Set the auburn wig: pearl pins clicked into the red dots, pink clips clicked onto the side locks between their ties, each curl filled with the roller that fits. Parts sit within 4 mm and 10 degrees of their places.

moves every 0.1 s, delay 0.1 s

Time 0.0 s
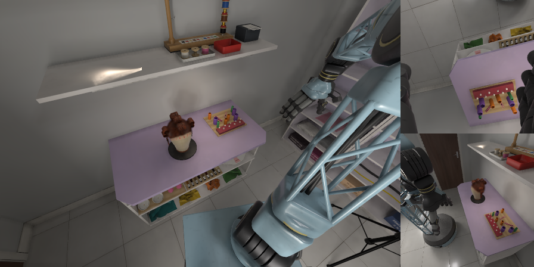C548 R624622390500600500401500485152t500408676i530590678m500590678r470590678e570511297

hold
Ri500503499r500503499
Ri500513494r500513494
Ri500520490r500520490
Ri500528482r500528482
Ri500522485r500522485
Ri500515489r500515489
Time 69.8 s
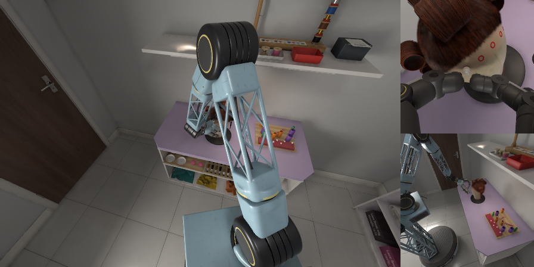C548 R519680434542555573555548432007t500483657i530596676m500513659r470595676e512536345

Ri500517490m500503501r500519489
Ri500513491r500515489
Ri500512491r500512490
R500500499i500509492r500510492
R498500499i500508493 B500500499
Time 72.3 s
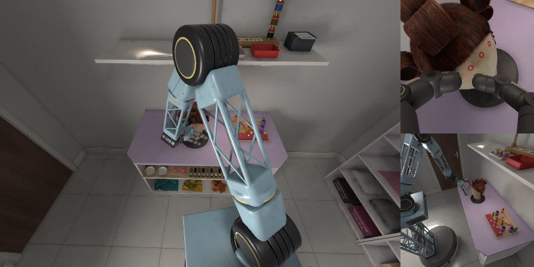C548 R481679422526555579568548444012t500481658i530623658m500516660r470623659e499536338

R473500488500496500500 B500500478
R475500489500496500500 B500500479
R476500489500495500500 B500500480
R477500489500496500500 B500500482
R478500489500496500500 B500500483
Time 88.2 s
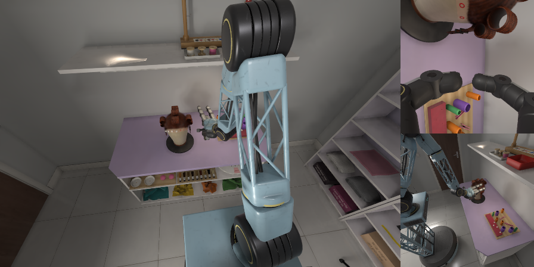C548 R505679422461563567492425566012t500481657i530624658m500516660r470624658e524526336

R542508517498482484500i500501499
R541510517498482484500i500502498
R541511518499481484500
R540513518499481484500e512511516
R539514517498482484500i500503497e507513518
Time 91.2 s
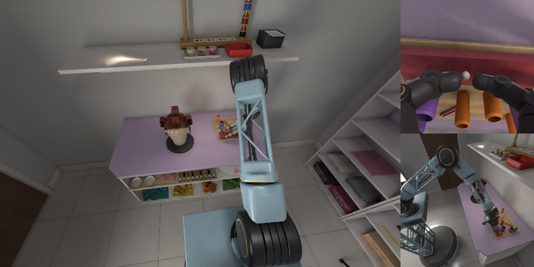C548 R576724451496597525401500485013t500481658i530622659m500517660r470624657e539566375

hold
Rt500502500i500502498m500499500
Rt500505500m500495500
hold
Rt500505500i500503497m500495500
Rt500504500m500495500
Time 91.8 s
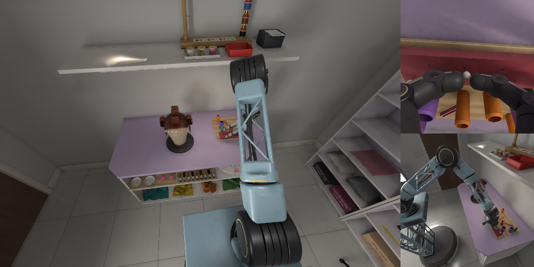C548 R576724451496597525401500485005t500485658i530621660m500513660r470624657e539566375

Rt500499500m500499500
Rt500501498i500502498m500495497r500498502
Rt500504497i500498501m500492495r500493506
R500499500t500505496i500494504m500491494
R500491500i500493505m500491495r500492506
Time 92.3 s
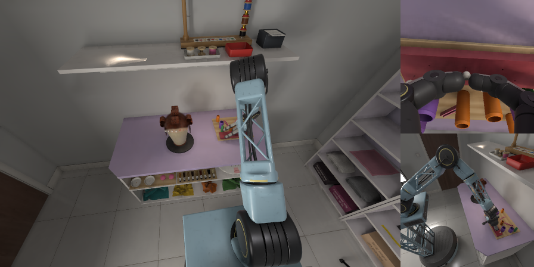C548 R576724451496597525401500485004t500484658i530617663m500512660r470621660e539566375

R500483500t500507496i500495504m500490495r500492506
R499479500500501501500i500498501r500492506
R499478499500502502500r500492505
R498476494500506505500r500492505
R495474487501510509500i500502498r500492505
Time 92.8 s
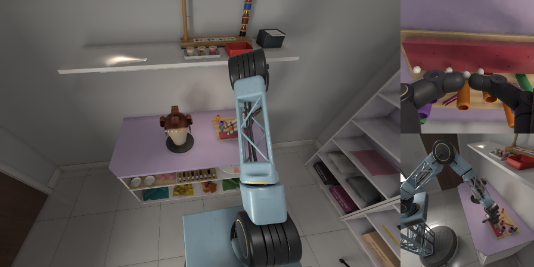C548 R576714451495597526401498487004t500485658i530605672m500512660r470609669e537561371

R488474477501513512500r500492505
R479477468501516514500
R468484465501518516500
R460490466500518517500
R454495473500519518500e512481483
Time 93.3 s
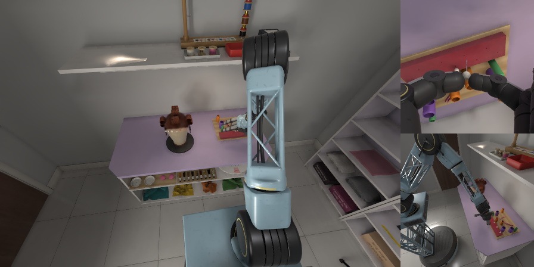C548 R564703436480592532405474516004t500485658i530602674m500512660r470600675e542545360

R449497480500519518500e510486487
R447496485500519517500e503490490
R447495487501519517500e496493492
R447493487501519517500
R448491486501519517500
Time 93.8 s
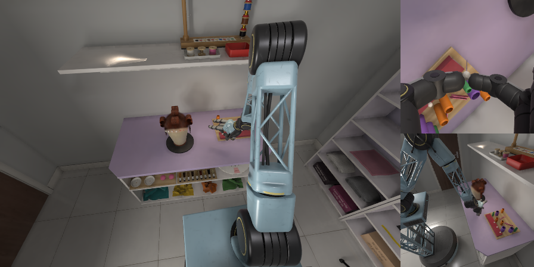C548 R536700427465583544430446547004t500485658i530602674m500512660r470600675e544538352

R449487484501520517500
R450485482501520517500
R453482480501520516500
R455480478501520516500
R456479477501520516500e470488480
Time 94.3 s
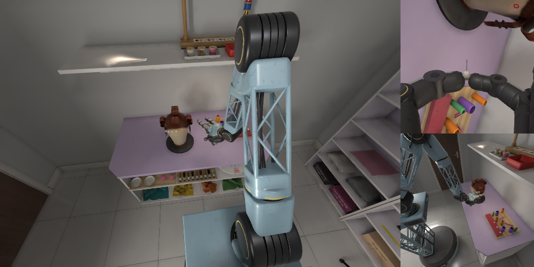C548 R509692417461571559471430565004t500485658i530602674m500512660r470600675e533532346

R457478477501520516500
R457478479501520515500
R459478480501519514500
R459481484502518513500
R461485489502517513500
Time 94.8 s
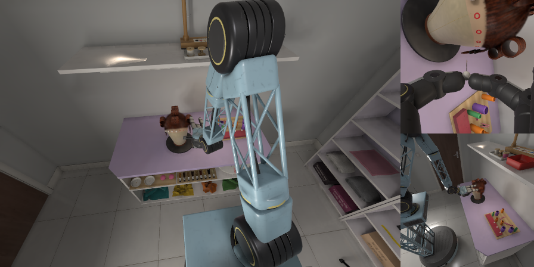C548 R486680406468559574517427566004t500485658i530602674m500512660r470600675e518526333

R468492498501514511500
R476499506501511508500
R487501508501507504500
hold
R500499500
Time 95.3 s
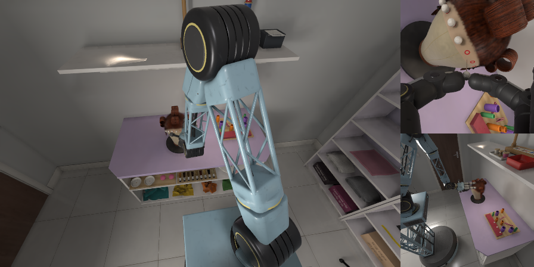C548 R473677407476554581541430558004t500485658i530602674m500512660r470600675e506527329

hold
hold
R499501502500499501500
R498501503
R497501504500499501500
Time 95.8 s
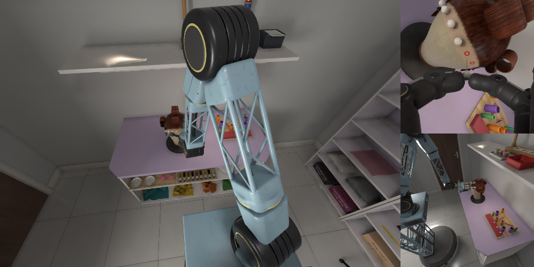C548 R472677407475553581541430559004t500485658i530602674m500512660r470600675e506528330

R497501503
R498501503500499501500
R498502504
R499502503
R499501502
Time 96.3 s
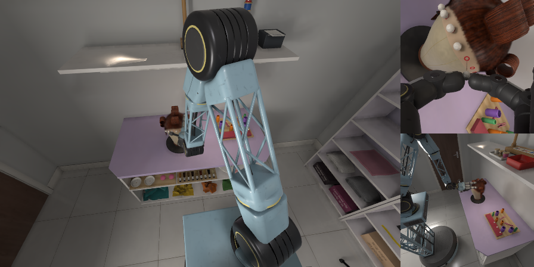C548 R471678409473553581541431559004t500485658i530602674m500512660r470600675e506529332

hold
R500500501
R499501501
R499501502
hold
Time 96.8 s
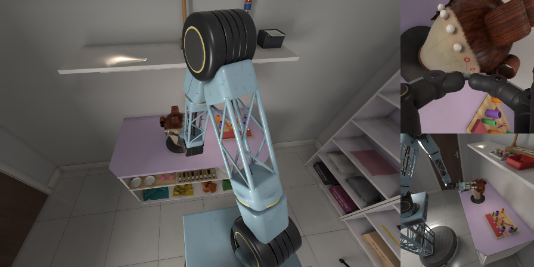C548 R470678410473553581541431559004t500485658i530602674m500512660r470600675e506529333

R500500501
R499501502
R498501503
R498501502
hold
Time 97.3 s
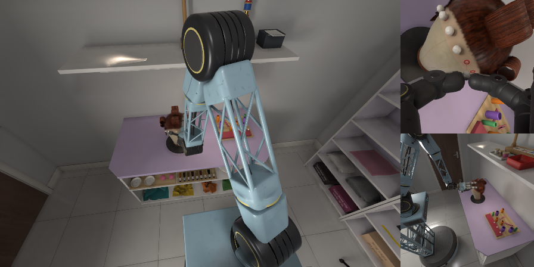C548 R470679411473553581541431559004t500485658i530602674m500512660r470600675e506530333

hold
R501500500
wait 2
R499500501
R498501503
R498502504
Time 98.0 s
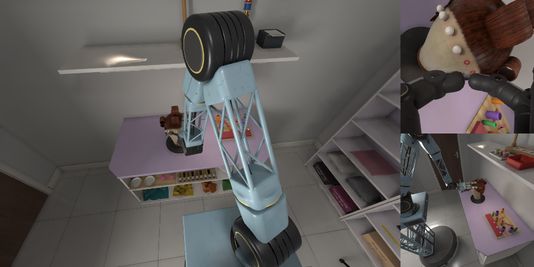C548 R470679411473553581541431559004t500485658i530602674m500512660r470600675e505530334

R498502505
R497502506
R497503505
R497503505
R497503506
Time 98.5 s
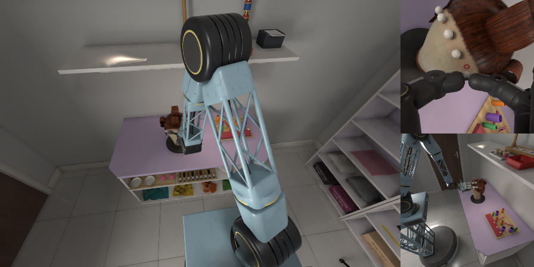C548 R468680413473553581541431559004t500485658i530602674m500512660r470600675e505531335

R496503507
R496503507
R496503507
R496503507
R497503506
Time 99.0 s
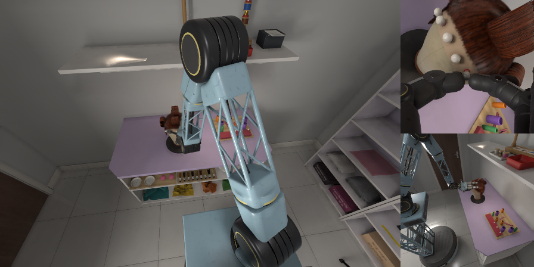C548 R467681416473553581541431559004t500485658i530602674m500512660r470600675e504533337

hold
hold
Rt500504498i500503498m500494498
R500502504500499499500t500501500i500501500m500499500
R507500500501496497500t500499500m500501500
R516499497502492495500
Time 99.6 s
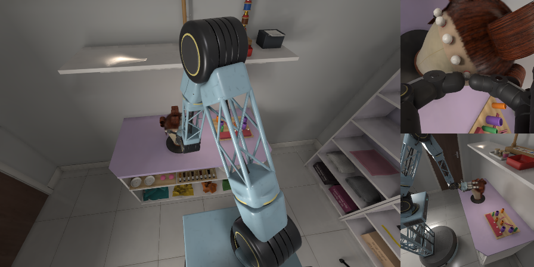C548 R467681416473553580540430560004t500485658i530601675m500512659r470600675e504533337

R527500500503487491500t500498500m500502500
R534503505504482488500t500497500i500506497m500503500r500506497
R537507510504480487500i500513491m500504500r500514491
R538508512503479486500i500515489r500518488
R538508513503479486500i500510493r500514490e528503513
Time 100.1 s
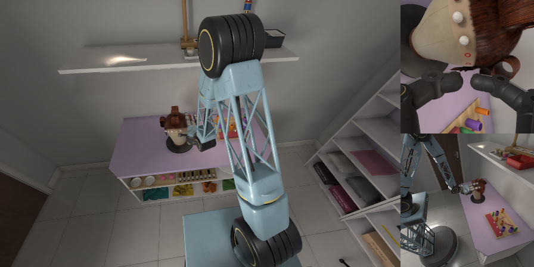C548 R481683417462554575511422562010t500482658i530607671m500515659r470605672e514532341

R538509514504479486500m500501501r500510492
R537510514504478486500i500512490r500507494
R536510515504478486500
R536510515503479486500
R535510516503479486500r500505496
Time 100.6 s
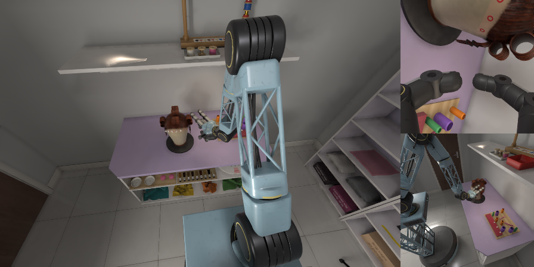C548 R500688424450561561465421551013t500481658i530622660m500517660r470620661e529535348

R535510516503479486500r500504496
R535510516504479486500r500503497
R535510516504479486500e509511512
R534511515503479486500e505513513
R534511516503480486500
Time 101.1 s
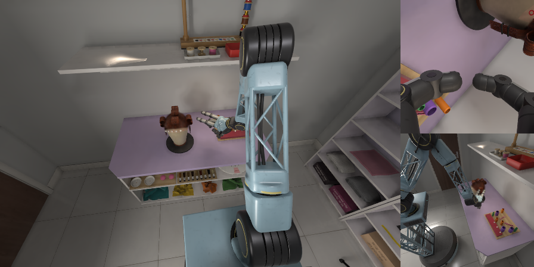C548 R520694433447572545430433524013t500481658i530624657m500517660r470625657e538540355

R534511516504480486500
R533512516504479486500
R532512516504479486500
R532512517504480486500
R532512516504480485500
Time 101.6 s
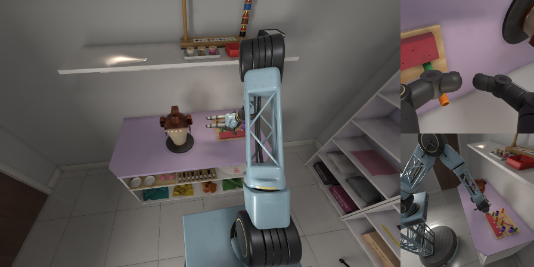C548 R538700441452582530412454487013t500481658i530624657m500517660r470625657e540548362

R532513516504479485500
R531513517504479485500
R531514516504480486500
R531514516504480486500
R528515515504481486500
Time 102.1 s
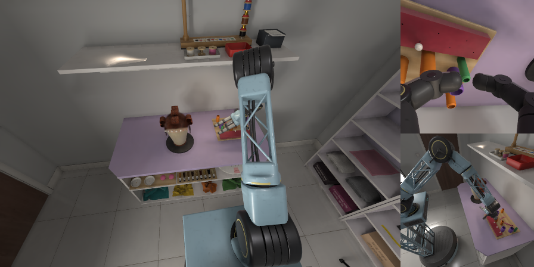C548 R556707450466592520416479449013t500481658i530624657m500517660r470625657e539558370

R524515513504484488500
R517514509503487490500
R512513506503490492500
R506508503502494495500
hold
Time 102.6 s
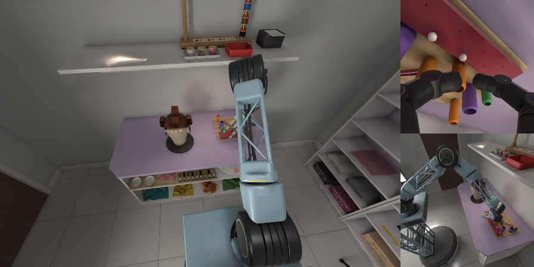C548 R568715456479596517433499426013t500481658i530624657m500517660r470625657e538567375

R500499500
hold
R500502500
R500509500
R500518500
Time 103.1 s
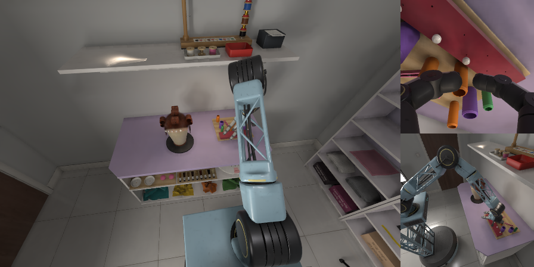C548 R569716456481597517434500425013t500481658i530624657m500517660r470625657e538567376

R500520500
R500515500
R500507500
hold
hold
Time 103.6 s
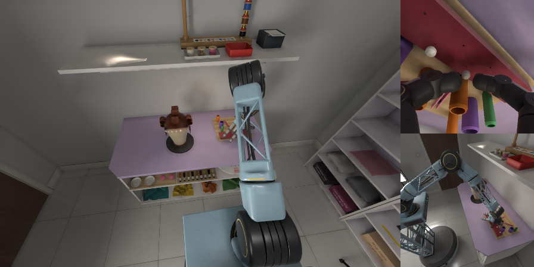C548 R569724456481597517434500425013t500481658i530624657m500517660r470625657e539572378

hold
Rt500503500m500496500
Rt500505500m500495500
Rm500495500
Rt500504500m500494500
Rt500504500m500495500
